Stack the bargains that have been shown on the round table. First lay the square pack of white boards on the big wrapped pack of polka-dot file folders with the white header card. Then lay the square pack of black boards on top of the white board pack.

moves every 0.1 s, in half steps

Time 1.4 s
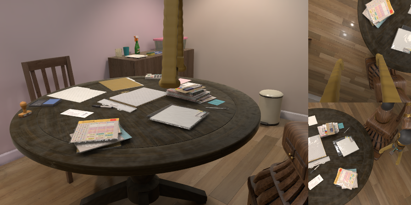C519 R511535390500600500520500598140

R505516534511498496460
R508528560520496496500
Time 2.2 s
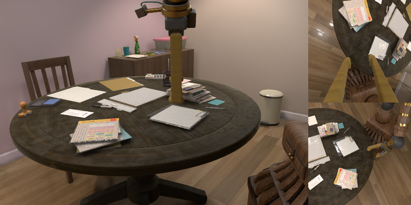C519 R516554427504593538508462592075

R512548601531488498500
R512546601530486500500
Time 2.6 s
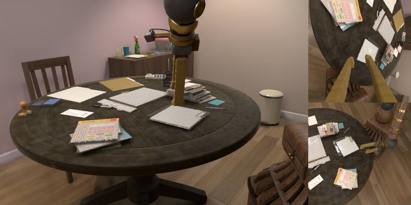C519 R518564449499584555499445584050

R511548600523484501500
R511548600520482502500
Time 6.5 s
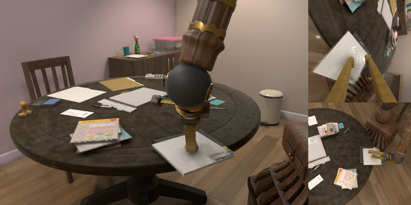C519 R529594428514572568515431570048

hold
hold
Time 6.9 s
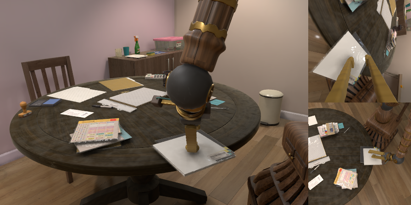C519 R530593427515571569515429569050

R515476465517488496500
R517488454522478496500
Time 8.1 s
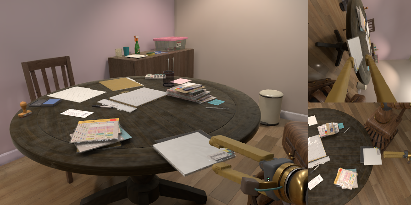C519 R541591394468527591491404525050

R503544484526488510500
R499552502525496511500
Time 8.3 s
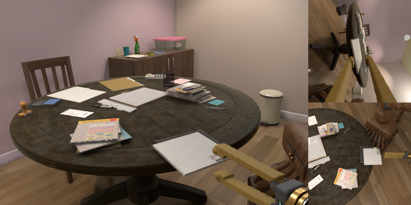C519 R542596392462516591494401515050

R494548519522500509500
R484532542516500506500
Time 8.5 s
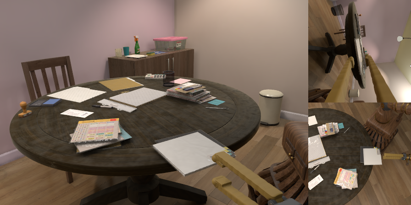C519 R541602393462506592498400506050

R478516555510500504500
R479506551506500502500
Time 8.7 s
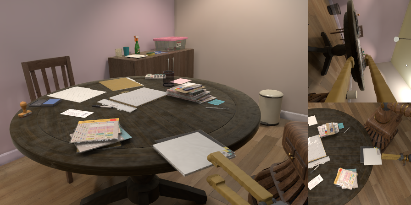C519 R539604400462501593499400501050

R485502535
R492498515
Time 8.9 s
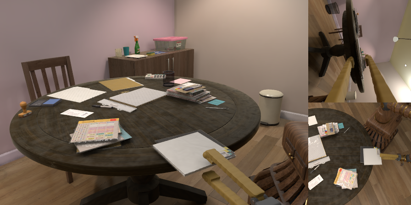C519 R537604404462500593500400500050

R499498504
hold
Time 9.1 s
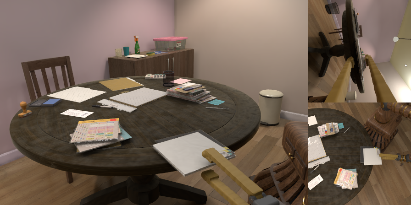C519 R537604404462500593500400500050

hold
R501500498500500500460
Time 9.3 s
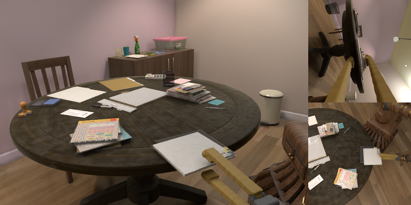C519 R537604404462500592500400500050

R501500498500500500460
R500498500500500500460
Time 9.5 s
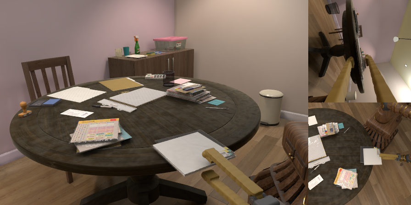C519 R537604404462500592500400500050

hold
hold
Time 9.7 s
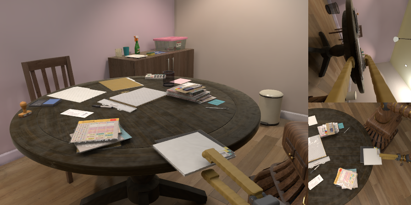C519 R537604404462500592500400500042

R500500500500500500460
R500500500500500500462
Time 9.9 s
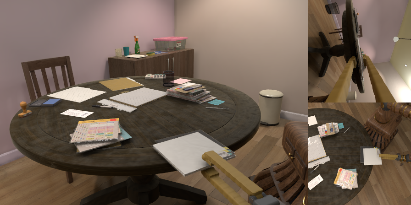C519 R537604404462500592500400500025

hold
hold
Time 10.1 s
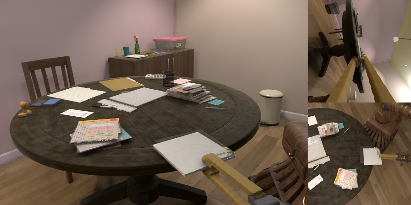C519 R537604404462500593500400500008

hold
hold
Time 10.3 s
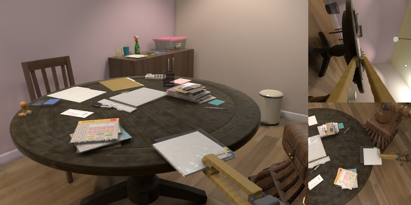C519 R537604404462500593500400500007

hold
hold
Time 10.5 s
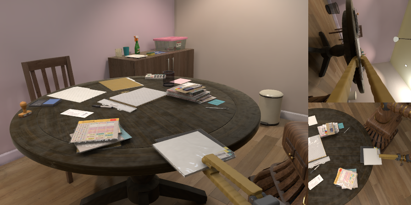C519 R537604404462500593500400500007

hold
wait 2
R497478503
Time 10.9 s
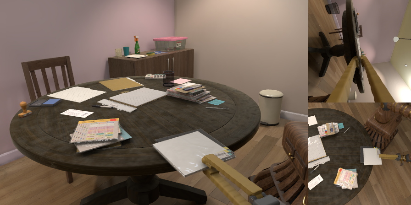C519 R537604404462500593500400500007

R495454509
R490432523498500499500
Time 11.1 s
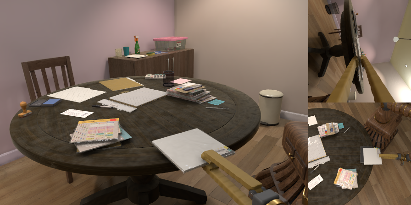C519 R536599405462501592500400501007

R483420541
R471432563497498500500
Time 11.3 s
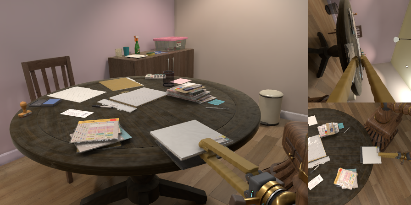C519 R534590409462503592499400502007

R463452579
R458472591498498499500
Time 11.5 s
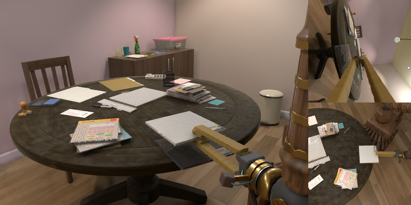C519 R530585418461504592499400504007

R455484594498498499500
R454488595498498499500
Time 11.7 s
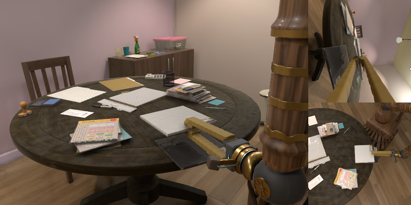C519 R525583429460506592498400505007

R454490595497498500500
R456490595496496499500
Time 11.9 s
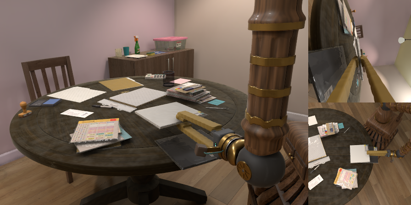C519 R520582439460507591497400507007

R456490595
R456490595498496499500
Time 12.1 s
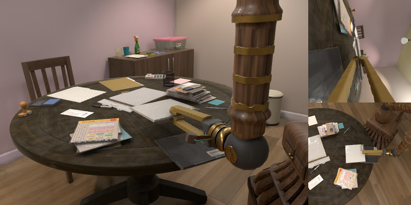C519 R515581450459509591496400509007

R458488596496496499500
R459488598496494499500
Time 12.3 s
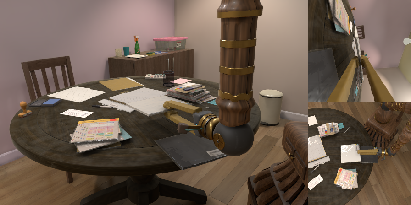C519 R510579460458511590495401510007

R461490599497494497500
R465490600498494499500
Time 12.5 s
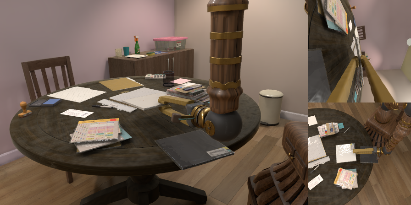C519 R506578471456514589494401512007

R467490601497494500500
R468490600496492499500
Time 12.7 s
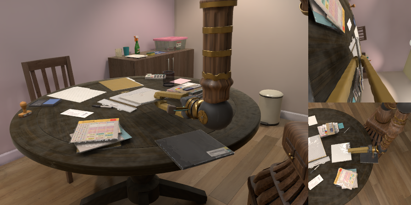C519 R502577483454515587493401513007

R472490601497490497500
R477490602497490497500
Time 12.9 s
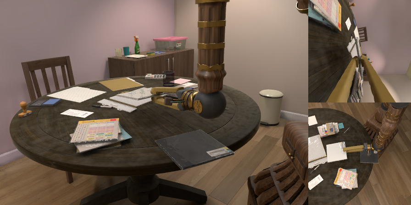C519 R499576494451517585491402515007

R478492603497490497500
R478496603497490500500
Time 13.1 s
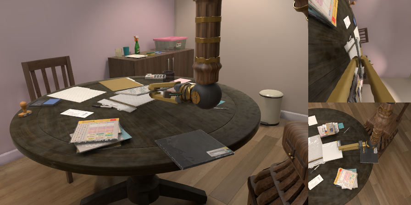C519 R497575505447520583489402516007

R480500605497490500500
R481504606497490497500
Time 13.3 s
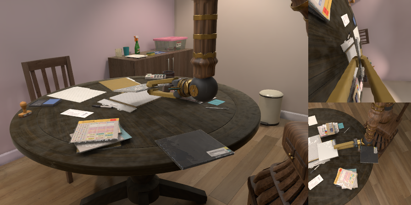C519 R494575517444521580489402517007

R483510605497488497500
R483514605498490499500
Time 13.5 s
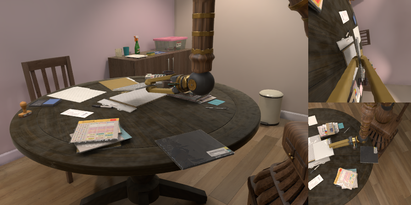C519 R492576528441523577486403518007

R484516603498490499500
R484520600498490499500
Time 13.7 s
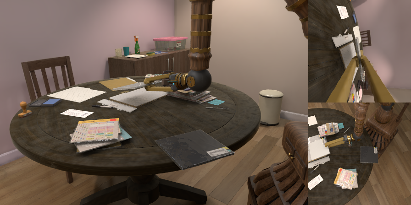C519 R490578540438524575485403519007

R486522594498492499500
R491518574498494499500
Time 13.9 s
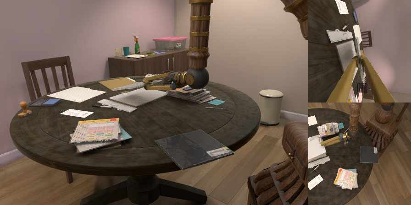C519 R489580550435525572483403519007

R492512552498496499500
R496506526
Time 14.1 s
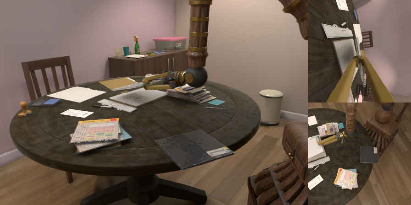C519 R488581556434526571482404519007

hold
R499500502
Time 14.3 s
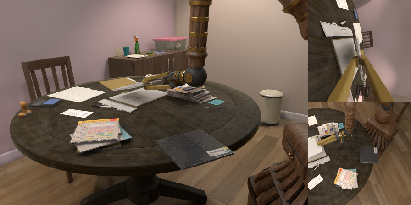C519 R488582557434526571482404519007

hold
hold
